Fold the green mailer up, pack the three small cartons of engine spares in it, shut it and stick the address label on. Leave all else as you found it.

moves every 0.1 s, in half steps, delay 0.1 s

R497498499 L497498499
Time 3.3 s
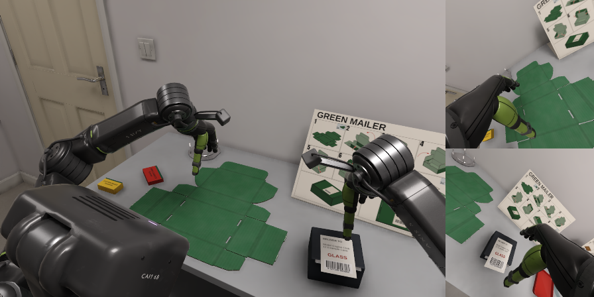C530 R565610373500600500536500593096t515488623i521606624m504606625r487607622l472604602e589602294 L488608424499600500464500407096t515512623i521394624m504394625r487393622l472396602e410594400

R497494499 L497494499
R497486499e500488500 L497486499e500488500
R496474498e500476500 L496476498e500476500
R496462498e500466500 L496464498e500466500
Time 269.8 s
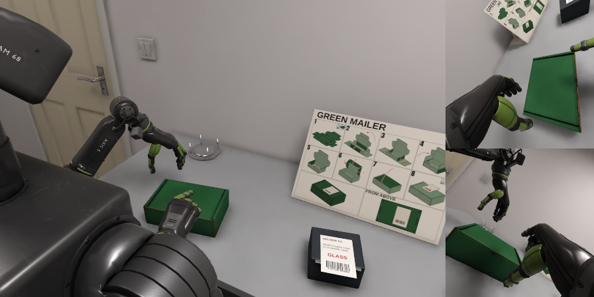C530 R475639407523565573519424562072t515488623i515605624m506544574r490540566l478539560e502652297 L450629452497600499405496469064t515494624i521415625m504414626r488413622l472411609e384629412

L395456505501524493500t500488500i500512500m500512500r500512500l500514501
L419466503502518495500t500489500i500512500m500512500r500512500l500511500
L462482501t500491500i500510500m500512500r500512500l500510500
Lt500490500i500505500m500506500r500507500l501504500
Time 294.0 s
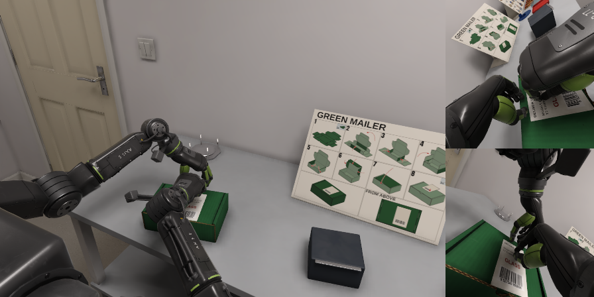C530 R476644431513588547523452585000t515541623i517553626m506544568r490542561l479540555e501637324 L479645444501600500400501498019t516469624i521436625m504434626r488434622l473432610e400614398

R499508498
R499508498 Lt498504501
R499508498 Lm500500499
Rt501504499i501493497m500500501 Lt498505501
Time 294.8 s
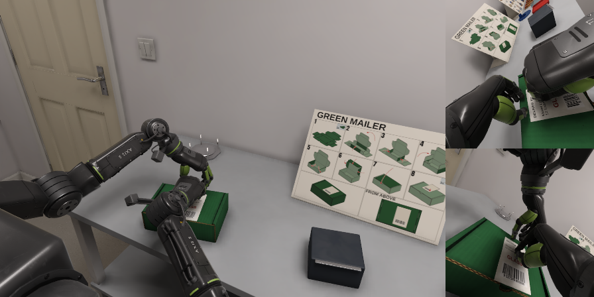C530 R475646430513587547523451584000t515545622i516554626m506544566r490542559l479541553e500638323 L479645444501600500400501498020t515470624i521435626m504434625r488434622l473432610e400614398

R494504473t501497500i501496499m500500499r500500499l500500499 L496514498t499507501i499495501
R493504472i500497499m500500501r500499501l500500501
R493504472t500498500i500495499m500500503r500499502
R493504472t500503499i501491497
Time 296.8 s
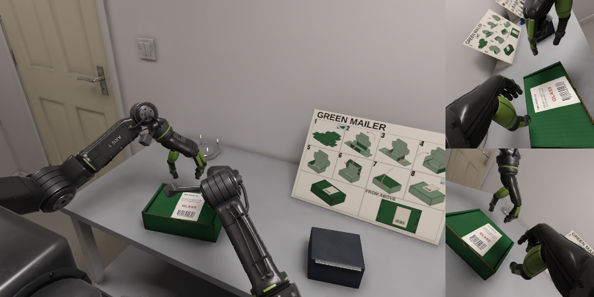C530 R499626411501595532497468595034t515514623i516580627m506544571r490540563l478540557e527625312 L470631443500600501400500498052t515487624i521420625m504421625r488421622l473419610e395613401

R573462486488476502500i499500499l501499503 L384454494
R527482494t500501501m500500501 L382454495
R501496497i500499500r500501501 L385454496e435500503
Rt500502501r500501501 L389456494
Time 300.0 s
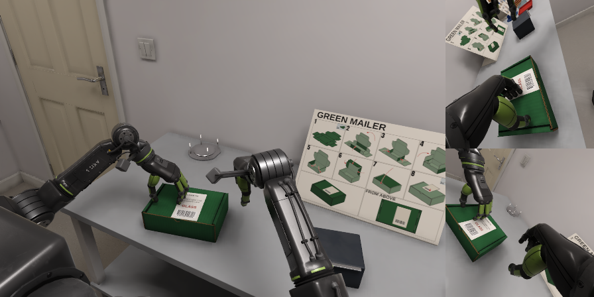C530 R511620408495597525484475595035t515513624i515581626m506544574r490540566l479539560e537613308 L459644429495600500400495501052t515487625i521420625m504419625r488419622l473417609e381626394

L497508499
L497510499
L497510499
L496510498m500500501
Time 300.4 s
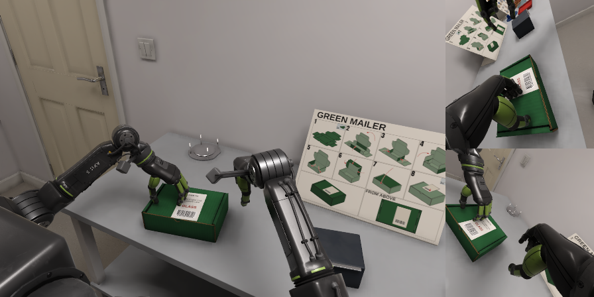C530 R511620408495597525484475595035t515513624i515581626m506544574r490540566l479539560e537613308 L459645429495600500400495501052t515487625i521420625m504420625r488419622l473417609e381627394

L495512498
R498498501 Li499499500
hold
Li499499501
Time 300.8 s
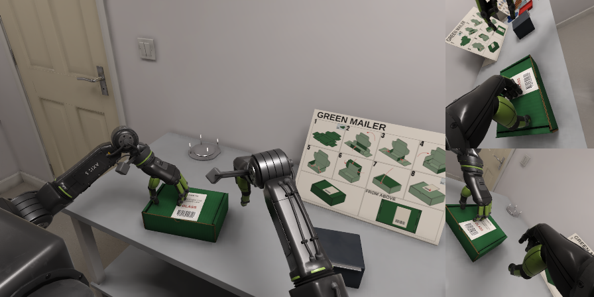C530 R511620408495597525484475595035t515513624i515581626m506544574r490540566l479539560e537613308 L459645429496600500400496501051t515487625i521420625m504420625r488419622l473417609e380627393

hold
Lm500499502
hold
Lm500498501
Li500498500m500498501
L494492501
L492456502
L476426511500500500500
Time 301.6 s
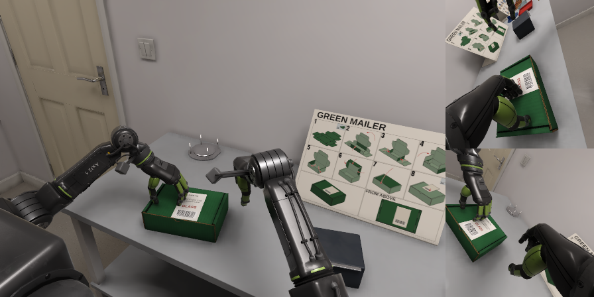C530 R511620408495597525484475595035t515513624i515581626m506544574r490540566l479539560e537613308 L458644429495600500400495501053t515487625i521419626m504419626r488419622l473417609e381625395

L449420524i500501500m500501500
L429426533499498498500m500501499
L422432537498496497500
L419434539500496496500
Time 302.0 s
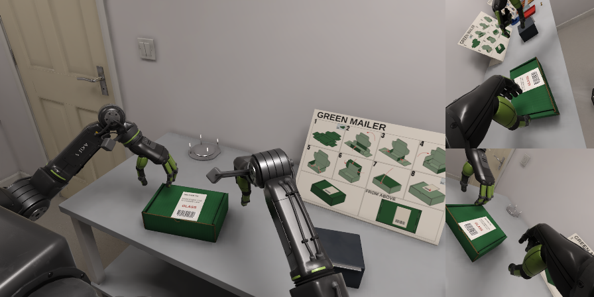C530 R511620408495597525484475595035t515513624i515581626m506544574r490540566l479539560e537613308 L449630434496600500400496500052t515487625i521419626m504419626r488419622l473417609e377620399

L420434541
L439448530499498498500
L470474512
hold
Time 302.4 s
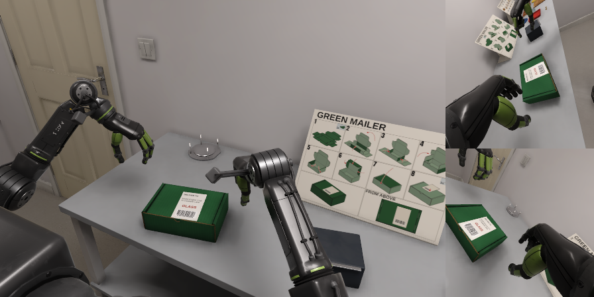C530 R511620408495597525484475595035t515513624i515581626m506544574r490540566l479539560e537613308 L433616442499600499400499498052t515487625i521420626m504419625r488419622l473417609e368613404

hold
hold
hold
hold
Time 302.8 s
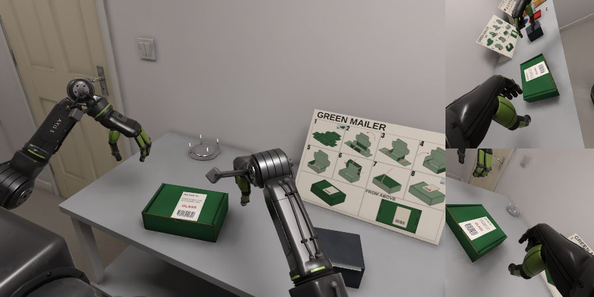C530 R511620408495597525484475595035t515513624i515581626m506544574r490540566l479539560e537613308 L433616443499600499400499498052t515487625i521420626m504419625r488419622l473417609e368613404

L502500499
hold
hold
hold
hold
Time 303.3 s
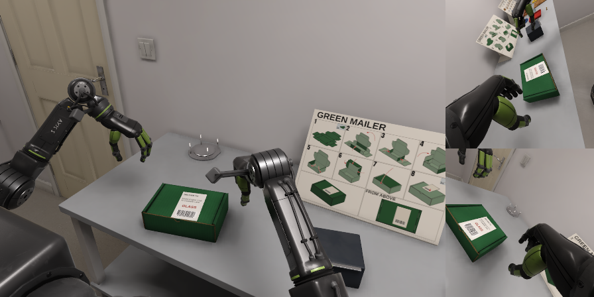C530 R511620408495597525484475595035t515513624i515581626m506544574r490540566l479539560e537613308 L433616443498600499400498498052t515487625i521420626m504419625r488419622l473417609e368613404

hold
hold
hold
hold
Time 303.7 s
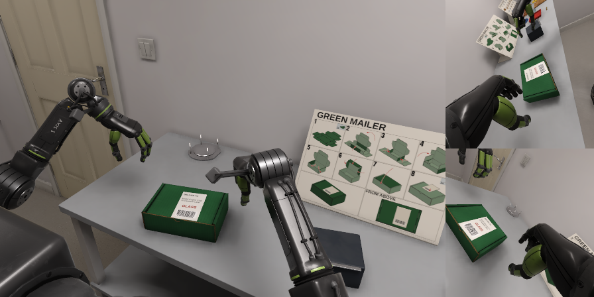C530 R511620408495597525484475595035t515513624i515581626m506544574r490540566l479539560e537613308 L433616443499600499400499498052t515487625i521420626m504419625r488419622l473417609e368613404

hold
hold
hold
hold
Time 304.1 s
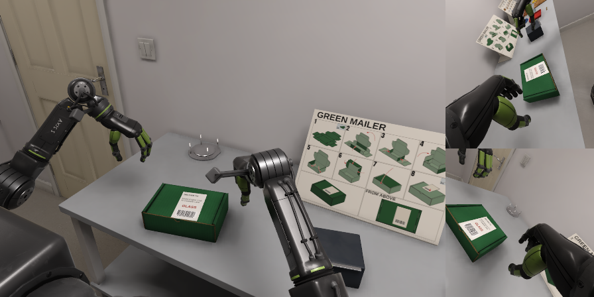C530 R511620408495597525484475595035t515513624i515581626m506544574r490540566l479539560e537613308 L433616443499600499400499498052t515487625i521420626m504419625r488419622l473417609e368613404

done
